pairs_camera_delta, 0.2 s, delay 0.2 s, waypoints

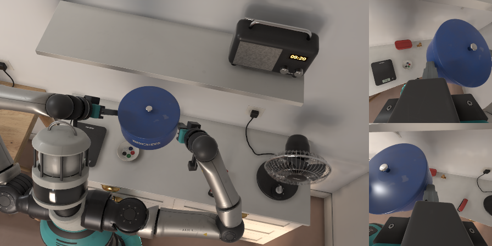R -12 10 1102, -29 -25 92, 94 11 32, 0. L -226 -34 1102, 48 5 88, 86 19 -47, 0. Camera 1566, 8 -46 -88

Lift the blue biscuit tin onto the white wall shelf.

R: position x=-6 y=-2 z=-3 rotation rx=+0.5 ry=-0.8 rz=-0.4 grip=+1 | L: position x=+4 y=+0 z=-5 rotation rx=+0.1 ry=+1.2 rz=-0.1
